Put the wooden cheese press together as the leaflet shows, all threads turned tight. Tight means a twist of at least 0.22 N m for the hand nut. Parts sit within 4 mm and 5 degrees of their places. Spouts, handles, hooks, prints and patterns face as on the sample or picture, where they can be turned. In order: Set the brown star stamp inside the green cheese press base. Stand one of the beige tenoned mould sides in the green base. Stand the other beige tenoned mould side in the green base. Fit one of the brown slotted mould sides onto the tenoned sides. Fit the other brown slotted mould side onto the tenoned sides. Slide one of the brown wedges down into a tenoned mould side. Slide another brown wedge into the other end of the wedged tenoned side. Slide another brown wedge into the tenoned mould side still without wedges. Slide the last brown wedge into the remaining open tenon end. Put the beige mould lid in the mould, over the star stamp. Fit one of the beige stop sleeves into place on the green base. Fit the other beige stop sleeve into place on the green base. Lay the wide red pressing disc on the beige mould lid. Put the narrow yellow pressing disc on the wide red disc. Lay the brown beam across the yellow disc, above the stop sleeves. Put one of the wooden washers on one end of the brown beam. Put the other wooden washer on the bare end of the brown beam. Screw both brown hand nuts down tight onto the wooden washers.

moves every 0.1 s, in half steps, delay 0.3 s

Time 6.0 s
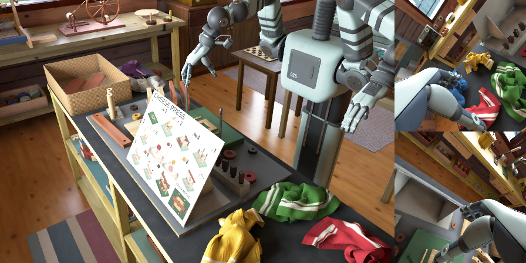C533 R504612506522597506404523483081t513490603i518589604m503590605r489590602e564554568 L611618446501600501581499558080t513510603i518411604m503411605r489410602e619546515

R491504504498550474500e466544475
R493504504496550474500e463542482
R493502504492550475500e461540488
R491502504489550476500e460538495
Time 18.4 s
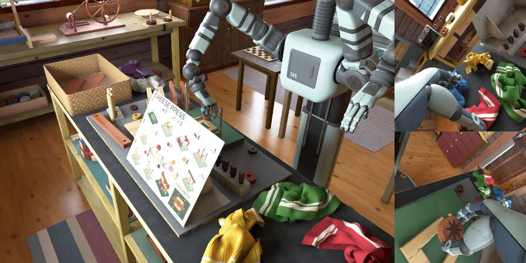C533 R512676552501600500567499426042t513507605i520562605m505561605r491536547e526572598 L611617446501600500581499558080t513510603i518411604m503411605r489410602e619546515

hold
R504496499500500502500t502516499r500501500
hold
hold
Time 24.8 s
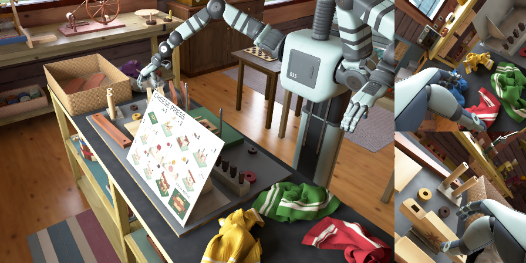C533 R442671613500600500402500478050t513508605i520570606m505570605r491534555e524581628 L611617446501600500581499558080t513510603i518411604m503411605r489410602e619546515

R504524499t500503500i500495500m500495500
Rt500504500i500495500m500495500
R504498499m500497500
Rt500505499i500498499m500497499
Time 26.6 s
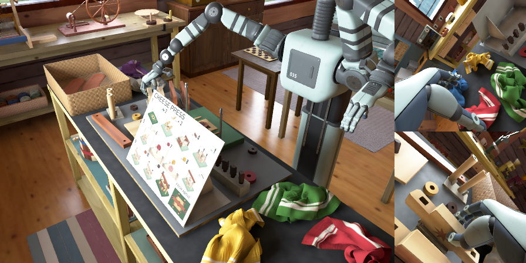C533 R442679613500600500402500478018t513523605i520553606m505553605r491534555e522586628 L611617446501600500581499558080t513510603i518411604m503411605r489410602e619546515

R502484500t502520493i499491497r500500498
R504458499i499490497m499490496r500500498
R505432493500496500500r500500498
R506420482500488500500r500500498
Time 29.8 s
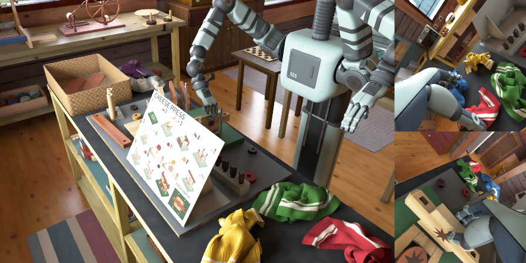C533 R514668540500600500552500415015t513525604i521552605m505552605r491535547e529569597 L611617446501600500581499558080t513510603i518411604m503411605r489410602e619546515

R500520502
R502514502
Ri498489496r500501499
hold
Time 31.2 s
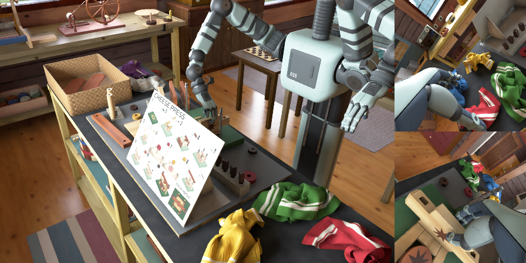C533 R514673540501600500553499415019t513522604i521554606m505554605r491536547e526572595 L611618446501600500581499558080t513510603i518411604m503411605r489410602e619546515

R502438502t500490500i500511500m500511500
R502428502i499509500m500509500r500499504
R504428501r500499504
R502430502r500499504
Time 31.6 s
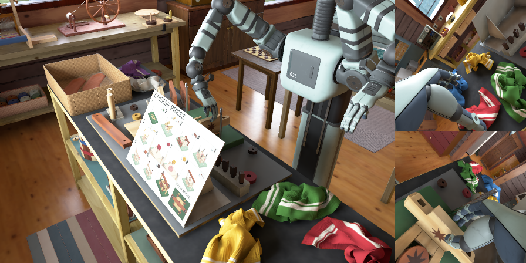C533 R514666540501600500553499415034t513515604i521562606m505562605r491535550e529568598 L611618446501600500581499558080t513510603i518411604m503411605r489410602e619546515

R495440505500502500500r500499504
R484454512500508500500
R465464526500520500500
R440466544500532500500
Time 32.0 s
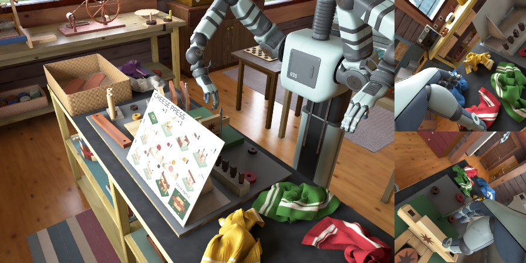C533 R514652541501600500553499415043t513511604i520567606m505567605r492534554e535561602 L612618446501600500581499558080t513510603i518411604m503411605r489410602e619546515

R425470558500542500500
R418476565500550500500
R421484567500554500500
R425492566500556502500
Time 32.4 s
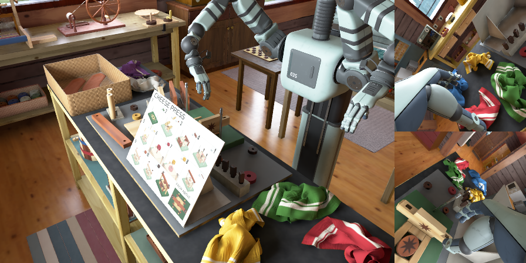C533 R505646547501600500538499408043t513511604i520567606m505567605r492534555e536559608 L611618446501600501581499558080t513510603i518411604m503411605r489410602e619546515

R429498567500558502500
R435504566500560500500
R441512566500558500500
R443518568500558502500e500510529
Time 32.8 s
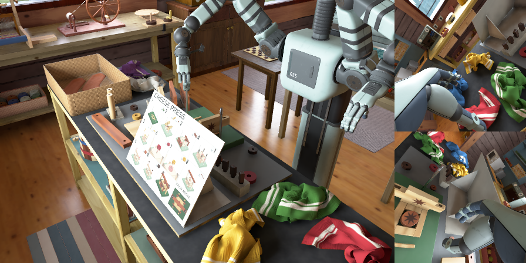C533 R486643563500600500494500400043t513511604i520567606m505567605r492534555e538560620 L611617446501600500581499558080t513510603i518411604m503411605r489410602e619546515

R448524569500558502500
R454530570500560500500
R457536575500560500500
R462540576500558500500
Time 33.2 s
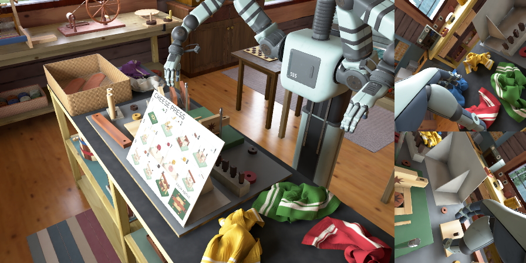C533 R474647577500600499453499412043t513511604i520567606m505567605r492534555e538562626 L611618446501600500581499558080t513510603i518411604m503411605r489410602e619546515

R464544580502558502500
R467550583502558502500
R470552587500556500500
R472552586500548500500
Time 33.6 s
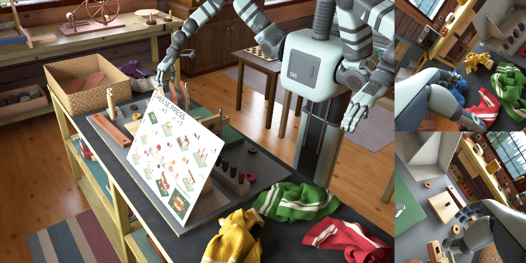C533 R466654591500600499424500435043t513511604i520567606m505567605r492534555e537564629 L611617446501600500581499558080t513510603i518411604m503411605r489410602e619546515

R475546579500540500500
R477536564500528502500
R487522542500516502500
R496508519
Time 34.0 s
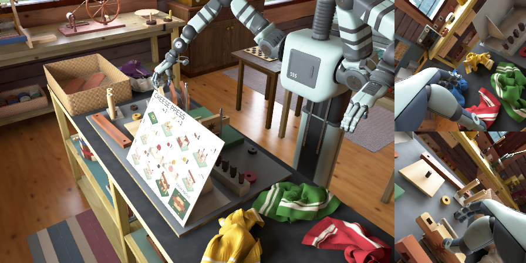C533 R459665609500600500405500468043t513511604i520567606m505567605r492534555e534569632 L611617446501600500581499558080t513510603i518411604m503411605r489410602e619546515

hold
hold
hold
hold
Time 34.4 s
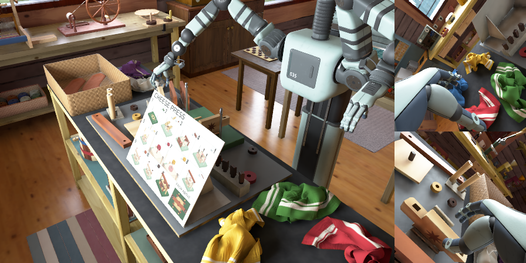C533 R456670616500600500402499478043t513511604i520567606m505567605r492534555e532573634 L611617446501600500581499558080t513510603i518411604m503411605r489410602e619546515

R504516499502502500500t500502500i500498500m500498500
R504534499t500505500i500495500m500495500
R504542499t500505500m500495500
R502538500t500505500i500495500m500495500e483530506
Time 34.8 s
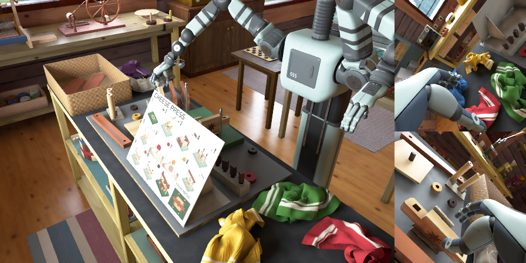C533 R456671616500600500402500478043t513512604i520567606m505567605r492534555e531574634 L611617446501600500581499558080t513510603i518411604m503411605r489410602e619546515

R504524499t500504500i500494500m500495500
Rt500504500i500494500m500495500
Rt500504500i500494500m500495500
Rt500504500i500494500m500495500
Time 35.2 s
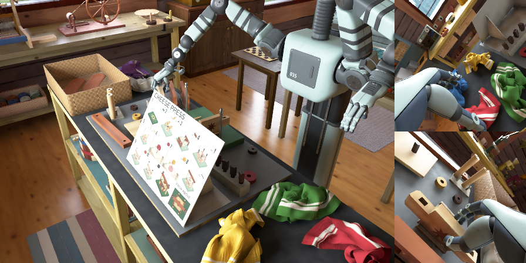C533 R457679616500600501402500479031t513517604i520560606m505561605r492534555e528579635 L611617446501600500581499558080t513510603i518411604m503411605r489410602e619546515

Rt500504500i500494500m500495500
Rt499504500i500494500m500495500
Rt499504500i500494500m500495500
Rt500499500i500499499m500494500
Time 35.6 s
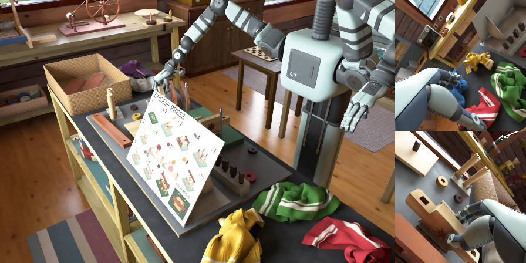C533 R457679616500600501402500479022t513521604i520554606m505556605r492534555e528579635 L611617446501600500581499558080t513510603i518411604m503411605r489410602e619546514

Rt500504499i500496499m500498499
Rt501513496i499493497m500496497r500500498
R502498500t502521494i498490497m500494496
Rt502522493i498489496m500492496r500500497
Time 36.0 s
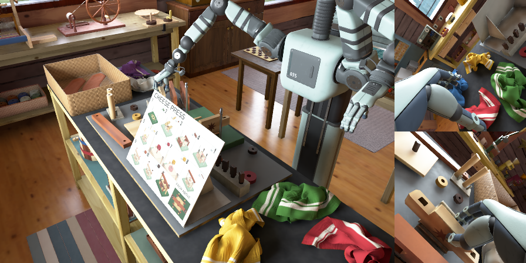C533 R457678616500600501402500479018t513520605i520551606m505551606r492534555e528579635 L611617446501600500581499558080t513510603i518411604m503411605r489410602e619546515

hold
R504484499i498488496r500500498
R504458499r500500498
R503440493500502500500r500500498
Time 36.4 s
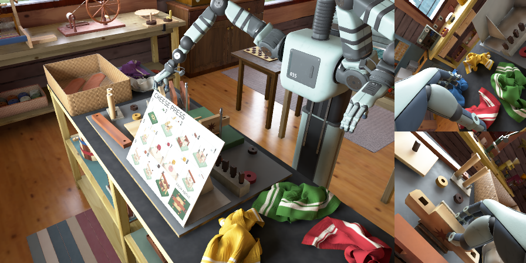C533 R456679616500600501402500479015t513523604i520550606m506551605r492534553e528579634 L611617446501600500581499558080t513510603i518411604m503411605r489410602e619546515

R502438481500506500500
R501444457500514500500r500500498
R498446429500522500500
R500450406500530500500
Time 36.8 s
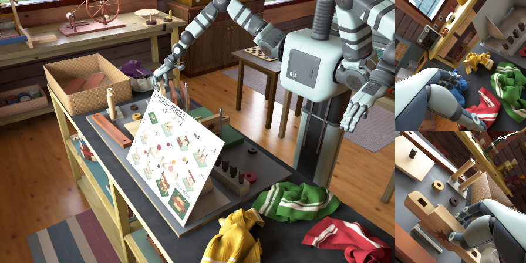C533 R457669615500600500402500480015t513523604i520550606m506551605r492534551e531573633 L611617446501600500581499558080t513510603i518411604m503411605r489410602e619546514

R505454394500536500500r500501498
R513462391500540500500
R517466392500544500500
R521470393500546500500
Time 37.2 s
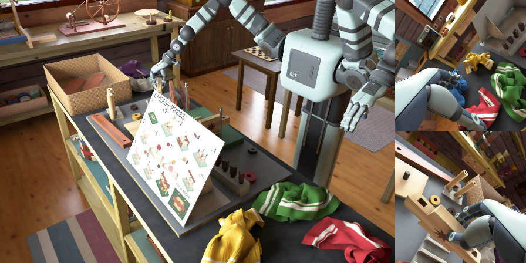C533 R456660600500600500400500497015t513523604i520550606m506551605r492534549e532567623 L611617446501600500581499558080t513510603i518411604m503411605r489410602e619546514

R527474392500548500500r500501499
R538484395500548500500
R551490398498550500500
R565500416498548500500
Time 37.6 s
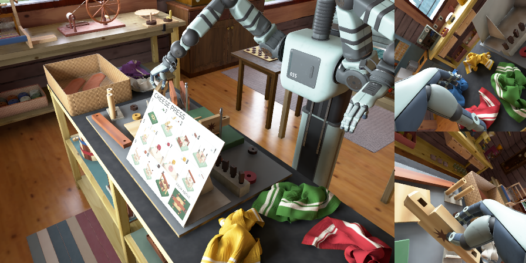C533 R460654574501600501405500532015t513523604i520550606m506551605r492535547e533564594 L611617446501600500581499558080t513510603i518411604m503411605r489410602e619546515

R573512443500542500500
R582524474500538500500
R587536505500538500500
R589544529500536500500
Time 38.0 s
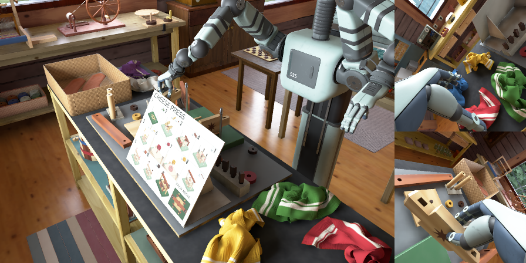C533 R470653557500600500419500559015t513523604i520550606m506551605r492536547e536567578 L611618446501600501581499558080t513510603i518411604m503411605r489410602e619546515

R586548546500534500500
R574544549500528500500
R559534542500520498500
R539522528500512498500
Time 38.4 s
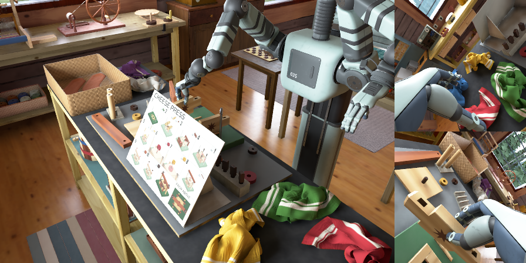C533 R490663560500600500440500580015t513523604i520550606m506551605r492536547e538568573 L612618446501600501581499558080t513510603i518411604m503411605r489410602e619546515

R519508512
hold
hold
R500498502
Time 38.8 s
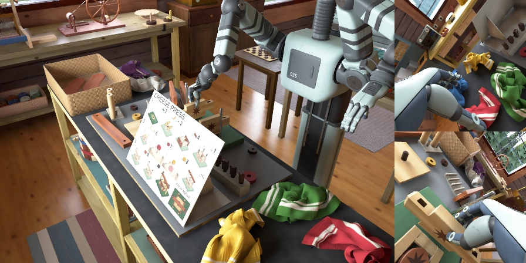C533 R499668566501600500448500585015t513523604i520550606m506551605r492536547e536568576 L611618446501600500581499558080t513510603i518411604m503411605r489410602e619546515

hold
R501500504
R501500504t503521493m499492497
hold
R501498504
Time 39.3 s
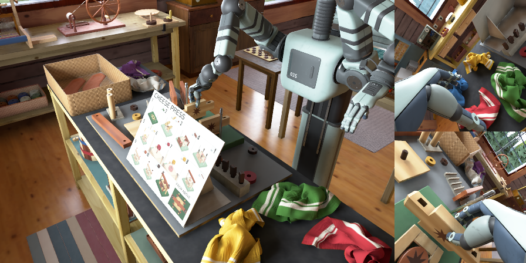C533 R499668566501600500448500585015t513523604i520550606m506551605r492536547e536568576 L611618446501600501581499558080t513510603i518411604m503411605r489410602e619546515

hold
hold
R502506502495500503500
R502516502491502504500
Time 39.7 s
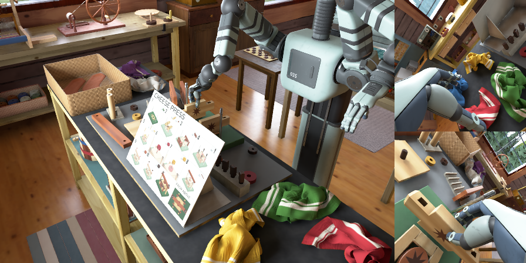C533 R498668566501600500448500585015t513523604i520550606m506551605r492536547e536568576 L611618446501600501581499558080t513510603i518411604m503411605r489410602e619546515

R503520503
R501518504
R500510502
hold
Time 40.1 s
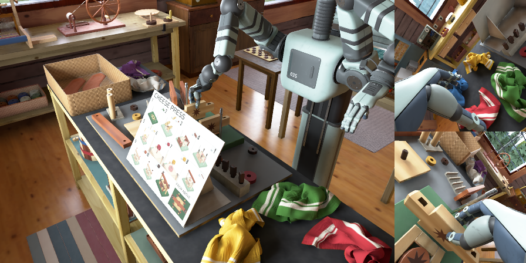C533 R499670566499600497448502586015t513523604i520550606m506551605r492536547e535569577 L612618446501600501581499558080t513510603i518411604m503411605r489410602e619546515

hold
hold
hold
hold
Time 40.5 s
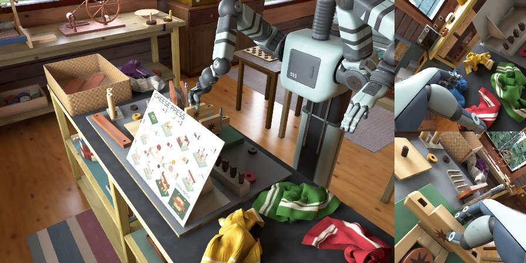C533 R498673566499600496449503586015t513523604i520550606m506551605r492536547e534570577 L611618446501600501581499558080t513510603i518411604m503411605r489410602e619546515

Rt502511497i499494498m499496498
Rt499500500i500499500m500499500
Rt500499500i500501500m500501500
hold
Rt500500499i500501500m500501500
R502496502t500499500i500501500m500501500
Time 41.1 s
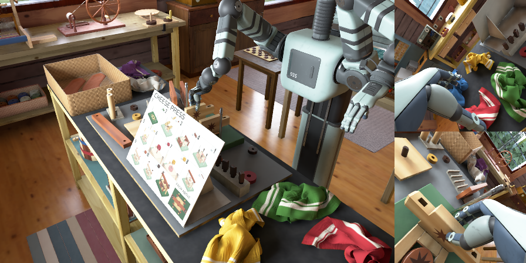C533 R498673566499600496449503586018t513521605i520552606m506552606r492536547e534570577 L611618446501600501581499558080t513510603i518411604m503411605r489410602e619546515

R502474502t500496500i499505500m500505500
R502450502t500492500i500510499m500509500r500499504
R502434502t500491500i500512499m500511500
R503430503t500494500r500499504
R500426502t500498500r500499505
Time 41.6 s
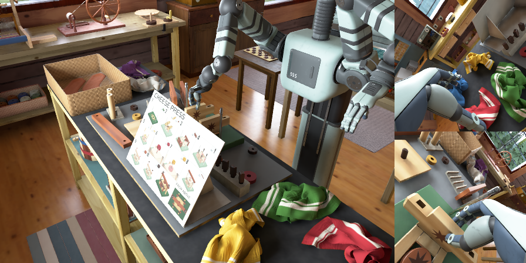C533 R498669566499600496449503586023t513519604i520555606m506555606r492536547e535569577 L611618446501600501581499558080t513510603i518411604m503411605r489410602e619546515

R500426502500498500500t500501500e526468525
R498426511500492500500r500499504e528466533
R493430524500484498500r500500502
R482438547502474500500
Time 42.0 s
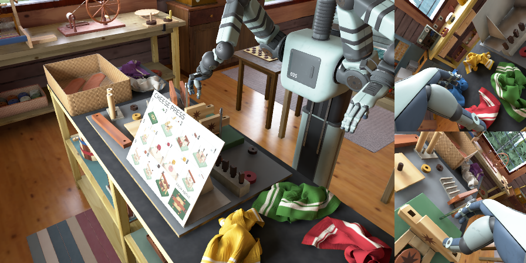C533 R498653566499600496448503586040t513512604i520565605m506565606r492534553e542559583 L612618446501600501581499558080t513510603i518411604m503411605r489410602e619546515

R470450566502466500500
R455472582502456502500
R446496590500448502500
R444520590500444500500
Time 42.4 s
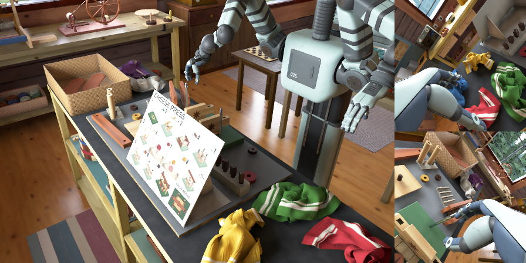C533 R496641573500600497437502578039t513513604i520565605m506565606r492534555e547553591 L612618446501600501581499558080t513510603i518411604m503411605r489410602e619546515

R446536588502442500500
R451548585502442502500
R458556579503442503500
R464566576503442503500e497536577
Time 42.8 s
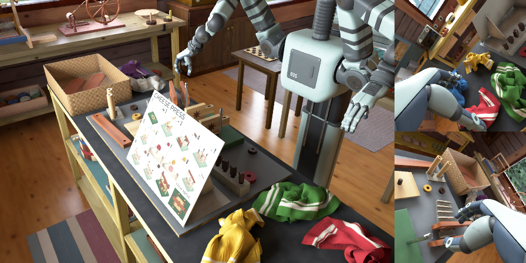C533 R485641591501600497413503549039t513513604i520565605m506565606r492534555e547552613 L611618446501600501581499558080t513510603i518411604m503411605r489410602e619546515

R466570575502444502500e497524542
R471568574502450502500e490524527
R477568571500458502500e478532519
R483558561500468502500e473530508
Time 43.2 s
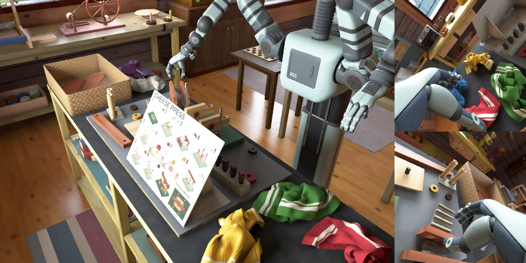C533 R475656609501600499400501506039t513513604i520565605m506565606r492534555e544561636 L611617446501600500581499558080t513510603i518411604m503411605r489410602e619546515

R488542546500478502500e476524501
R495520524e484514502
Re494506499
R504498499500500502500
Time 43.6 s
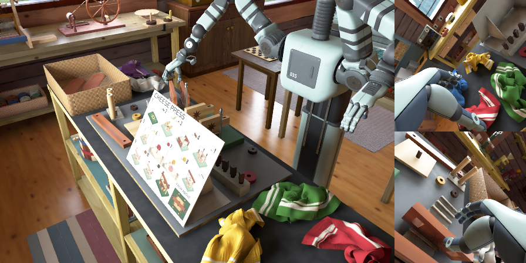C533 R470669622501600500402501482039t513513604i520565605m506565606r492534555e540567639 L611617446501600500581499558080t513510603i518411604m503411605r489410602e619546515

hold
hold
hold
hold
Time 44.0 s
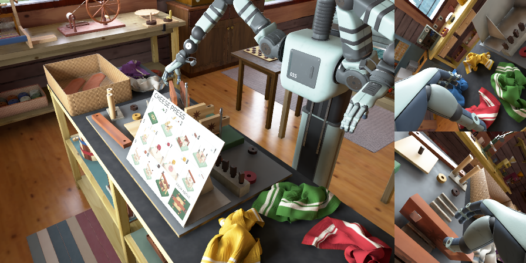C533 R470670623500600500402500480039t513513604i520565605m506565606r492534555e539568639 L611618446501600500581499558080t513510603i518411604m503411605r489410602e619546515

R503496497
R503494495
hold
hold
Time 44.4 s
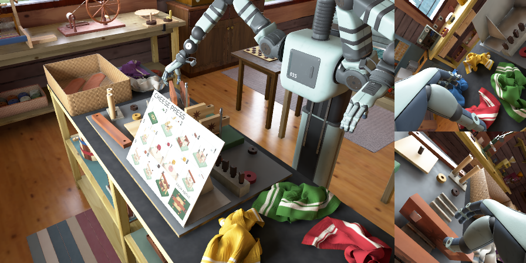C533 R470670623500600500402500480039t513513604i520565605m506565606r492534555e539568639 L611617446501600500581499558080t513510603i518411604m503411605r489410602e619546515

hold
R504510501t500502500i500498500m500498500
R504522501t500505500i500495500m500494500e483510489
R504530499e475512479
R502528500t500505500i500495500m500494500e474512475
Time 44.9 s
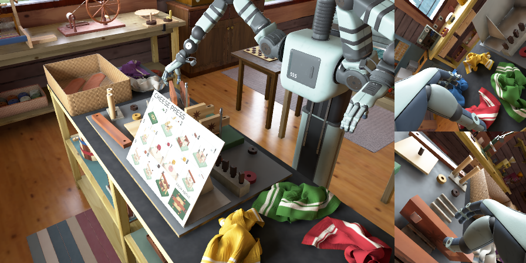C533 R470669623500600500402500480039t513513604i520565605m506565606r492534555e539567639 L611617446501600500581499558080t513510603i518411604m503411605r489410602e619546515

R502528500t500504500i500495500m500494500e475514481
R504526499t500504500i500495500m500494500e479516486
R504516499t500504500i500495500m500494500e486512493
Rt500504500i500495500m500494500e495506497
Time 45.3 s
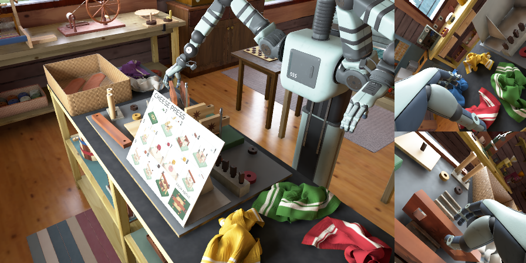C533 R470675623500600500402500480029t513518604i520560605m506559606r492534555e535570636 L611617446501600500581499558080t513510603i518411604m503411605r489410602e619546515

Rt500504500i500495500m500494499
Rt500504500i500495500m500494499
Rt499500500i500495500m500499499
Ri500495500
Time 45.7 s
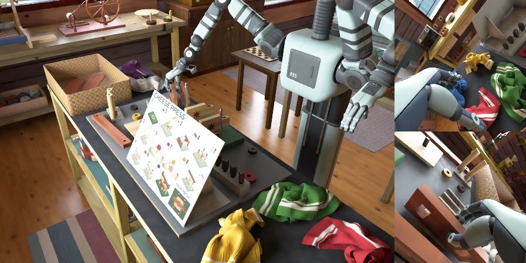C533 R470679623500600500402500480017t513523605i520554605m506551606r492534555e533572634 L611618446501600500581499558080t513510603i518411604m503411605r489410602e619546515

Ri500494500
Rt501506499i500498499m499497499
Rt501515496i499496498m499494498r500500498
Rt502522493i498493496m499491496
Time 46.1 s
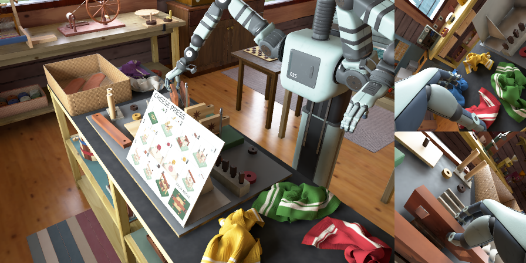C533 R470679623500600500402500480015t512522605i520549606m506550605r492534555e533572634 L611617446501600500581499558080t513510603i518411604m503411605r489410602e619546515

R502494500t502522492i498491496m499491496r500500497
R502472500i498490496m500490495e507482486
R503450497t502520493r500500498e513464466
R502446489r500500498e514462462
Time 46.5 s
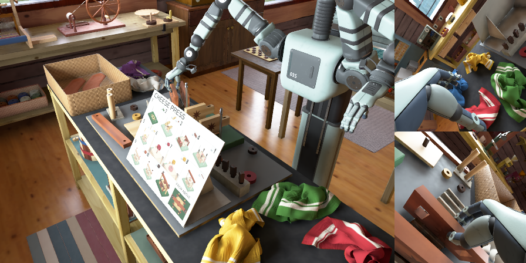C533 R470679623500600500402500480012t513525604i520549605m505549605r492534554e533572634 L611617446501600500581499558080t513510603i518411604m503411605r489410602e619546515

R499452476r500500498
R493454452500496500500
R490452428500492500500r500500498
R488450410500488500500
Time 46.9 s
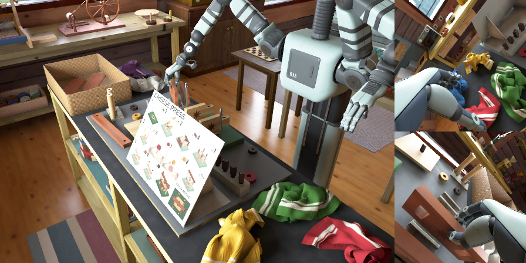C533 R470670621500600500402500480011t512525604i520548605m506549605r492534551e536565627 L611617446501600500581499558080t513510603i518411604m503411605r489410602e619546514

R488450402500486500500
R494452399500484500500t503520493m498489495r500501498
R500456400500482500500
R510462397500480500500
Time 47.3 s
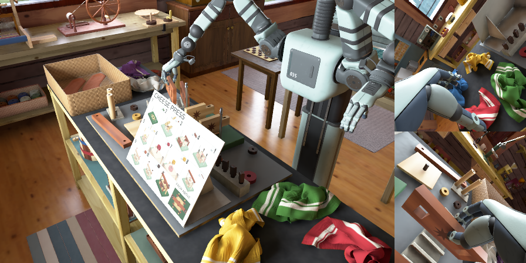C533 R468662609500600500403500476011t512525604i520548605m507549605r492534549e537560621 L611617446501600500581499558080t513510603i518411604m503411605r489410602e619546515

R520468395498480500500
R528478395498482500500t502520493m499490495r500501499
R532484395500482500500
R536490394500484500500
